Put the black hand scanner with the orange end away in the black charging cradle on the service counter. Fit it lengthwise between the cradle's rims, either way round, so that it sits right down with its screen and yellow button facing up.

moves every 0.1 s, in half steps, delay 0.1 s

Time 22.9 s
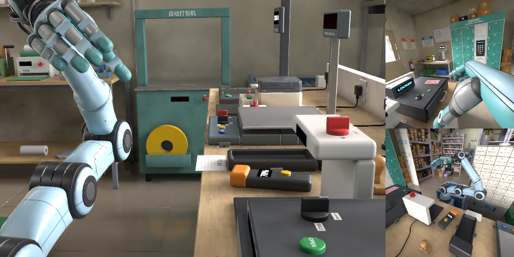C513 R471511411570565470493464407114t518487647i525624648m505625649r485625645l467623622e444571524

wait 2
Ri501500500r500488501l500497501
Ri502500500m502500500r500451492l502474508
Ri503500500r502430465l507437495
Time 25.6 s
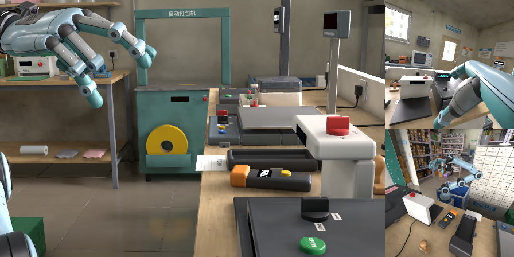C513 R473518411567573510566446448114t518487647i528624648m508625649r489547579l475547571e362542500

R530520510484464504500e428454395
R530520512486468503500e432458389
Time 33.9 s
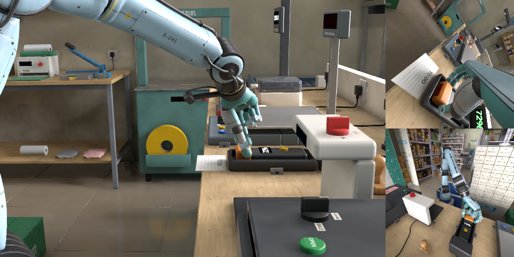C513 R532572510533594499505500600062t518513648i528593649m508593650r488551567l474550561e435480418

R487418488t500496500i500505500m500505500r500499501l500500501
R477410479t500494500i500508500m500508500r500497504l500499502
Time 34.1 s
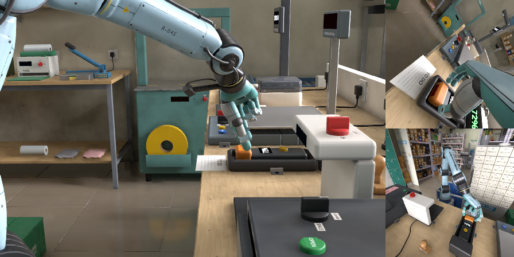C513 R532567510533594499505500600062t518514648i528594650m508594650r488551567l474550561e433480417

R469412471t500492500i500510500m500510500r500496505l501498506
R465424467t500492500i500510500m500510500r500498507l500499504
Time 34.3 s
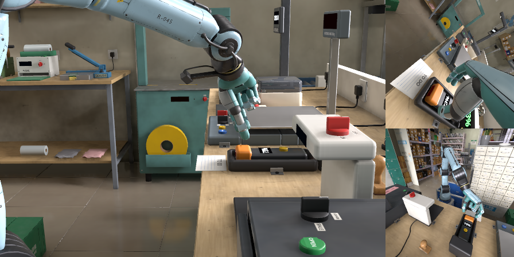C513 R530559509533594499505500600069t518511648i528598650m508598650r488550568l474549562e430478414

R468444470t500491500i500510500m500511500l501497504
R476460477t500490500i500511500m500511500r500500503l501498504
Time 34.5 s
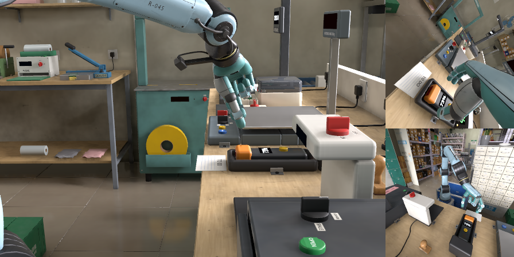C513 R527552506533594499505500600081t518506648i528605650m508605650r489547572l474548566e425477411

R486478486t500489500i500511500m500511500r500500503
R493490494t500490499i500511499m500511499
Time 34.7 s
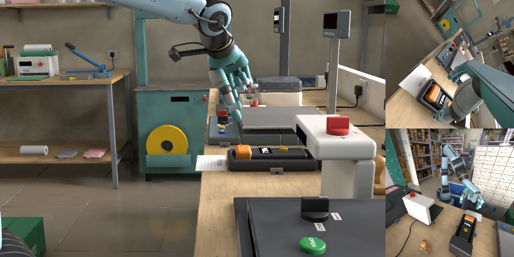C513 R524548503533594499505500600094t518500648i528612650m508612650r489548575l475546568e422477409

Rt500491499i500508499m500509499r500500502l500501502
Rr500500502
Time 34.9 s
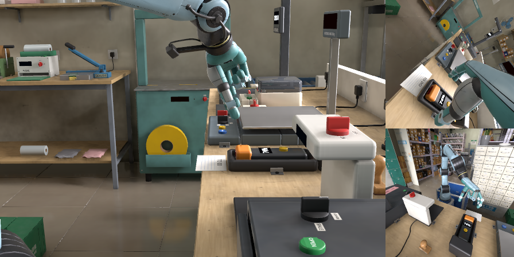C513 R524546503533594499505500600109t518492648i528620649m508619650r489548577l475546570e421477408

hold
hold
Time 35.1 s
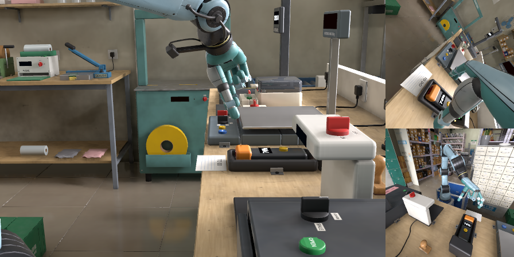C513 R524546503533594499505500600114t518487647i528624648m508624649r489548578l475546571e421477408

hold
hold
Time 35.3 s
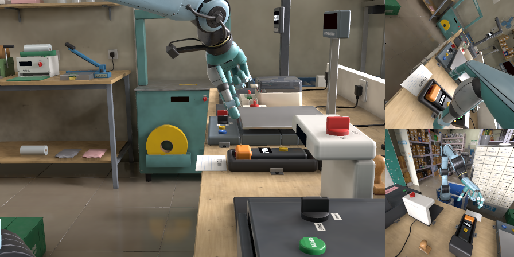C513 R524546503533594498505500600114t518487647i528624648m508624649r489548579l475547571e421477408

hold
hold
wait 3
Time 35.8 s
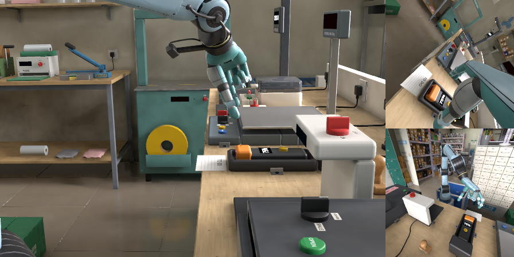C513 R524546503533594498505500600114t518487647i528624648m508624649r489548579l475547571e422477408

hold
hold
